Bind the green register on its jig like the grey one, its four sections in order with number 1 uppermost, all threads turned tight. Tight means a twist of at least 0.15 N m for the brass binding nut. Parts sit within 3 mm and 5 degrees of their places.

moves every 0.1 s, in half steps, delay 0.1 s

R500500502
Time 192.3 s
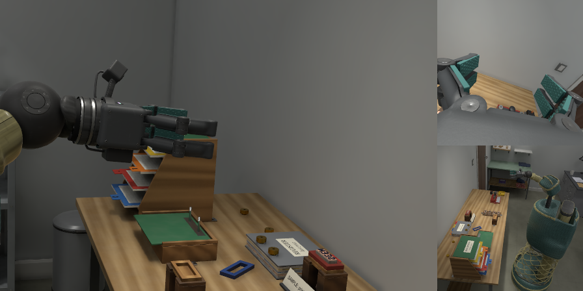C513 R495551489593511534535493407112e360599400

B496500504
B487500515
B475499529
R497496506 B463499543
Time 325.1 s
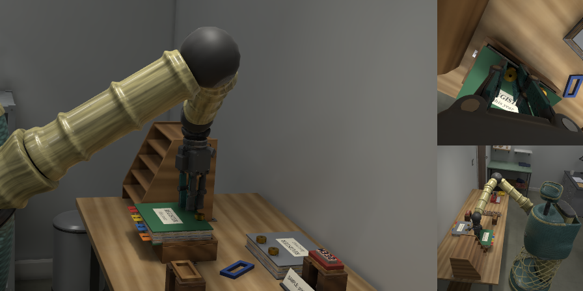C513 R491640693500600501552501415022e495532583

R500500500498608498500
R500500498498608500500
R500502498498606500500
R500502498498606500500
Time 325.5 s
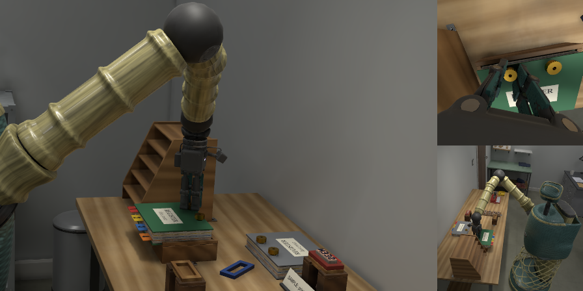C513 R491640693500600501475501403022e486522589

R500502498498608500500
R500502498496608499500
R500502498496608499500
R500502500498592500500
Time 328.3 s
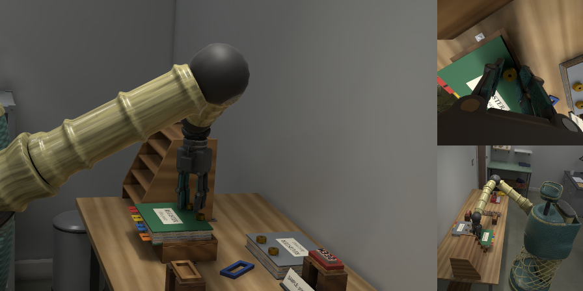C513 R491640693500600500597500476035e503544580

R500502500500394502500
R500500502502392500500
R500500502500392500500
R500500500500392500500
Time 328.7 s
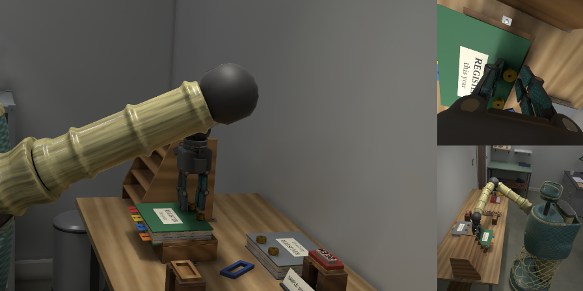C513 R491640693500600500584500554034e507552578

R500500500500392500500
R498500502500392500500
R498500502500394500500
R498500500500396502500
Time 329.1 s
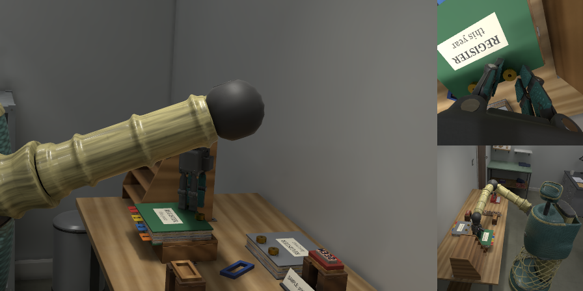C513 R491640693500600500519500598034e510559577

R500500500500398500500
R500500500500398500500
R498500502500396500500
R498500502500396500500
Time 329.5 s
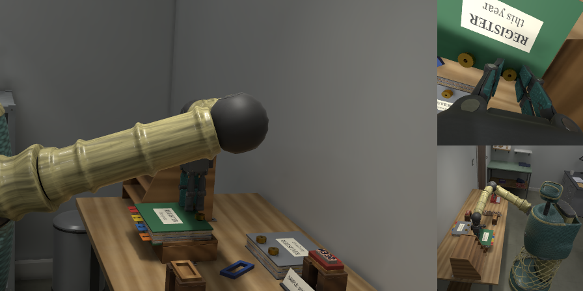C513 R491640693500600500454500589034e512563576

R500500500500420500500
R500500500500460500500
hold
hold
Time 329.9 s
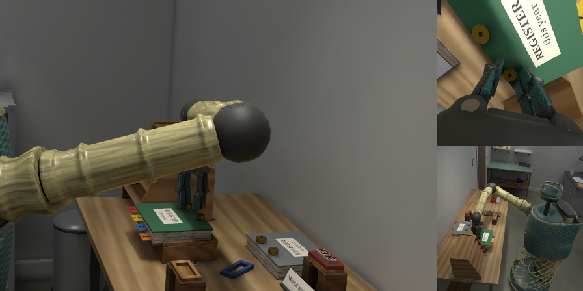C513 R491640693500600500414500550034e513567576

R500500500500502500466
hold
hold
hold
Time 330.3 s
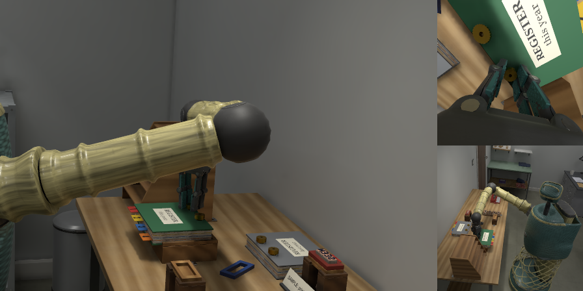C513 R491640693500600500414500551022e513567576

R500498502500524500500
R500498502500566500500
R500500500500596500500e494482501
R500500500498606500500
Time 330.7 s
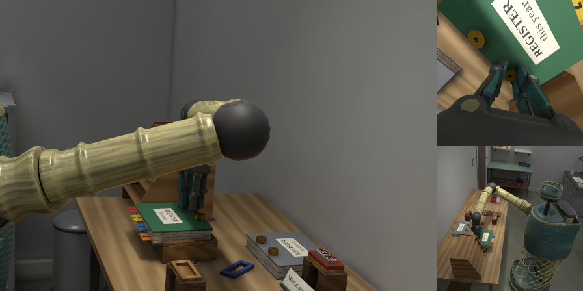C513 R491640693499600500427500569022e513566576

R500500500498606500500
R500500500498606498500
R500500500498606498500
R500500500500606500500
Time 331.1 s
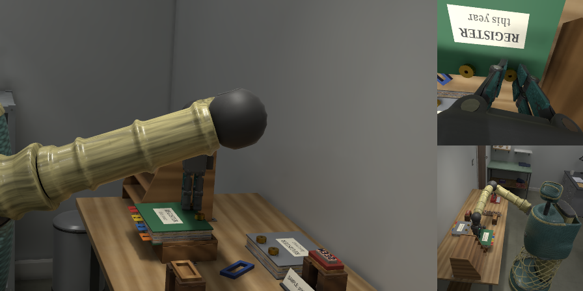C513 R491640693500600500497500600022e511560576

R500500500500606500500
R500500500498606500500e487470506
R500500500498608500500
R500500500498608500500
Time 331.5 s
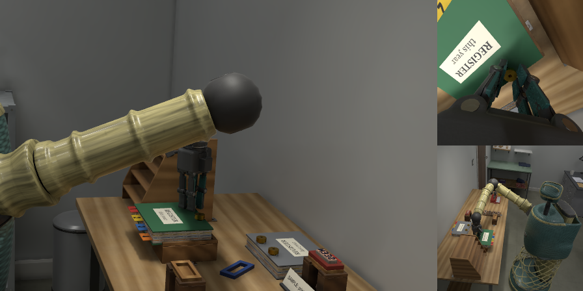C513 R491640693500600500576500565022e507551578

R500500500498608500500
R500500500500608500500
R500500500500606500500
R500500500498608500500
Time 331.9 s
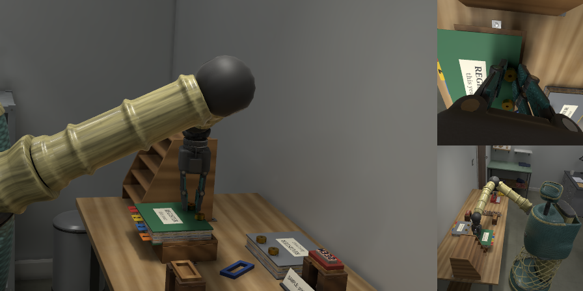C513 R491640693500600501600500490022e502543580

R500500498498606500500
R500500498498608498500
R500500498498610498500
R500500500498592498500
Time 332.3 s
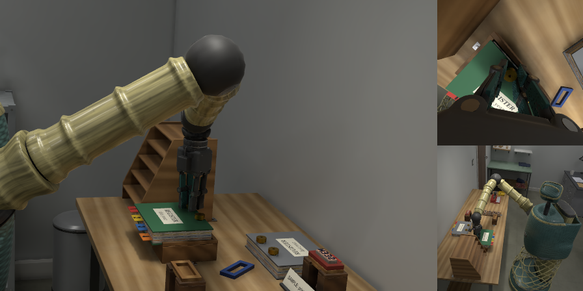C513 R491640693500600501570501429022e498536582

R500500500498566500500
R500500500498552500500
R500500500498548498500
R500500500498546498500
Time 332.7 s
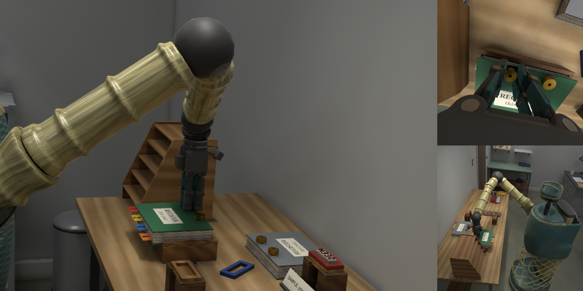C513 R491640693500600501522501402022e493529585

R500500500498544500500e485484510
R500500498498546500500
R500500498498548500500
R500500500498546500500
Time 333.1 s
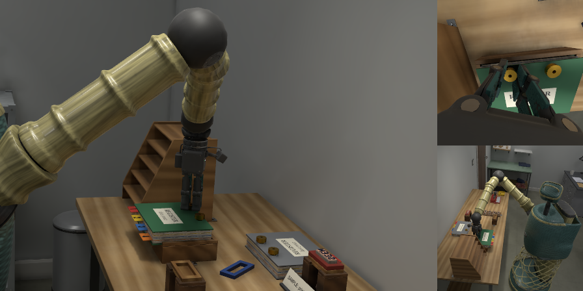C513 R491640693500600501483500402022e488524588

R498500500498546500500
R498500500498546500500
R500500500498546500500
R500500500498546500500
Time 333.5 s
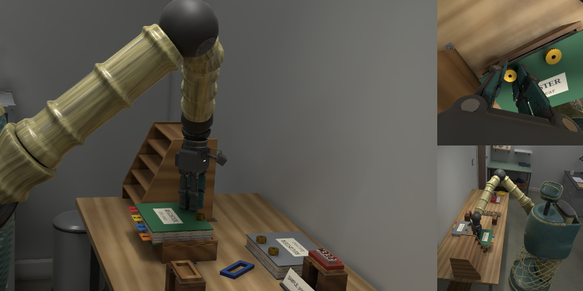C513 R491640693500600501454500411022e484520590

R500500500498546500500
R500500500498546500500
R500500498498546500500
R500500500498546500500
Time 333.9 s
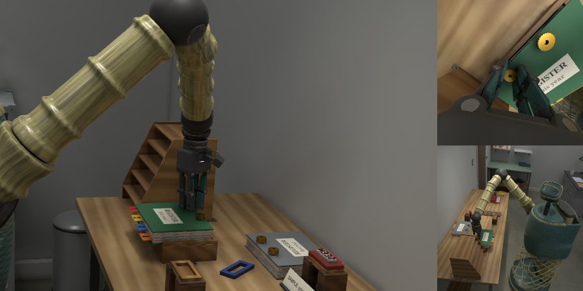C513 R491640693500600500424500436022e478514595

R500500500498546500500
R500500500498548500500
R500500500500548500500
R500500500500482500500
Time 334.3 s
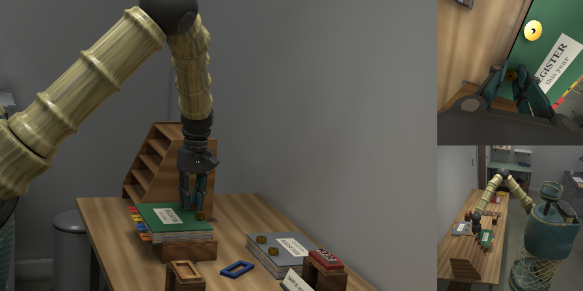C513 R491640693500600500406500465022e472510599

hold
hold
hold
hold
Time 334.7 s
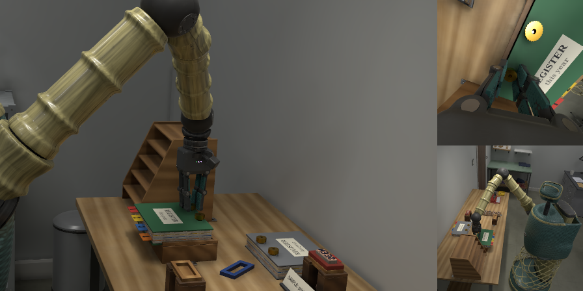C513 R491640693500600500411500455022e475512597

R500500500500510500500
R500500500500520500500
R500500500500516500500
hold
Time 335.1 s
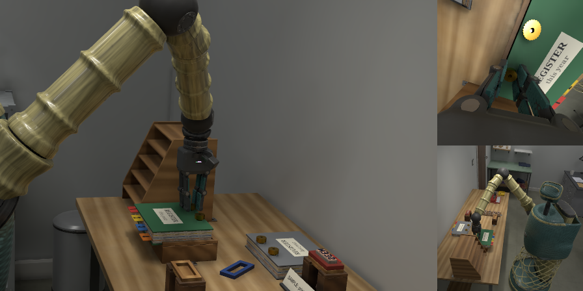C513 R491640693499600500408500461022e474511598

hold
R500500500500502498526
hold
hold
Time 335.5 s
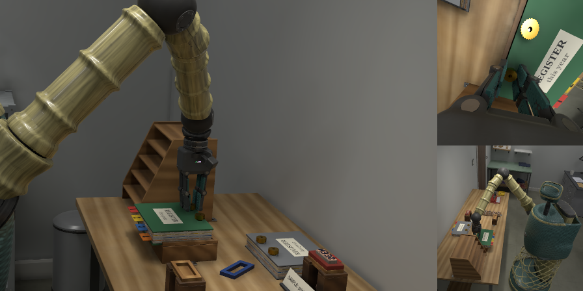C513 R491640693500600500407500462022e473511598

hold
R500496500
R500480500
R498460500
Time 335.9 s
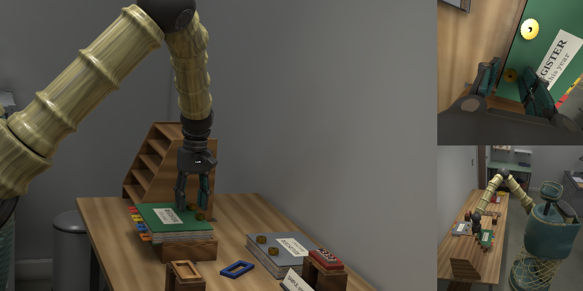C513 R491640693500600500407500463048e473511598

R494442497502496496500
R491434493505492493540
R488442484510486487540
R483456478514480484540
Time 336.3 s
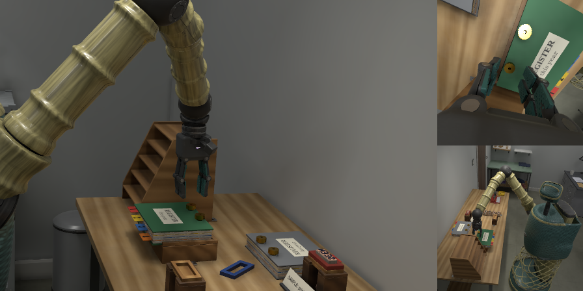C513 R490627692504600503409505459054e467504589

R481462475517478480540
R481462475517478480524
R481464477515478480500
R483464478515478480500
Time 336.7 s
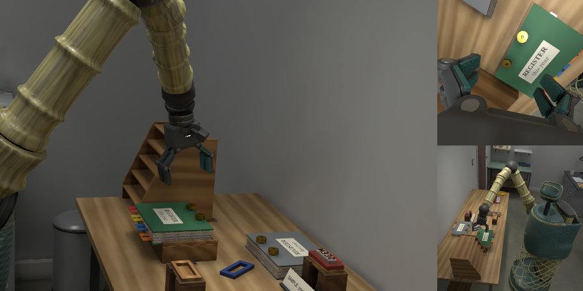C513 R486620687516598515417521448112e460498580

R482466480514478482500
R482466480514480482500
R486472482512484485500
R488478486509486489500
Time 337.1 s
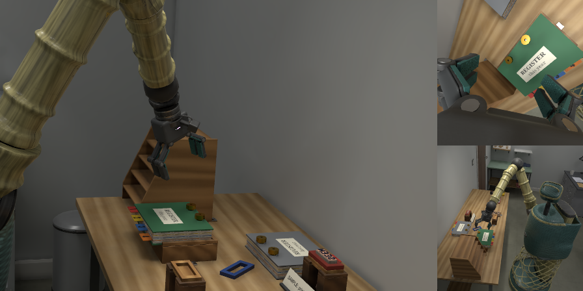C513 R482612682528591530433541438112e448491566

R491486491507490493500
R495492495505494495500
R498494498
hold
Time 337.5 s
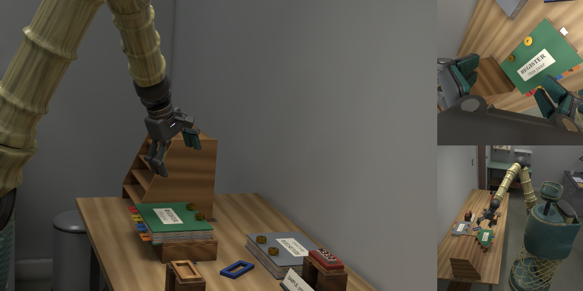C513 R480609680530588536439547436112e444489563

hold
hold
hold
hold
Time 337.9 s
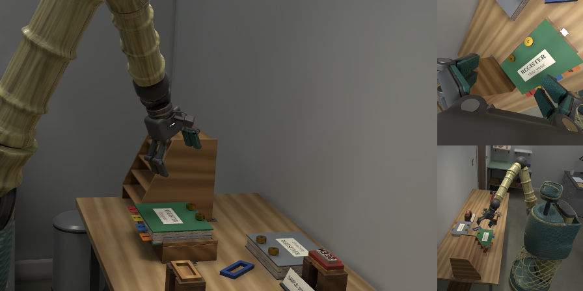C513 R480609680530588536439547436112e444489563

hold
hold
hold
hold
